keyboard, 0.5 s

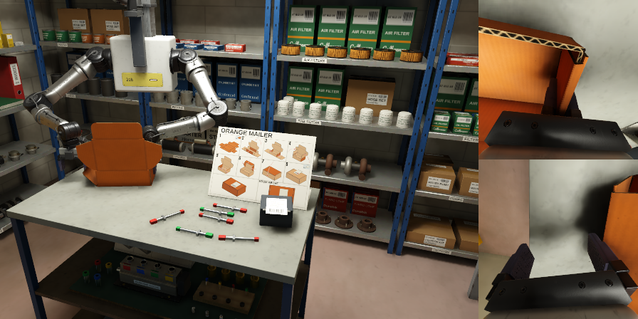R -738 697 1530, -3 100 0, 100 3 7, 93. L -390 719 1556, 0 100 0, 100 0 7, 9. Base. Camera 759, 1 39 92, 100 -2 0

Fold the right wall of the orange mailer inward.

R> d41 r18 w3 L> x9
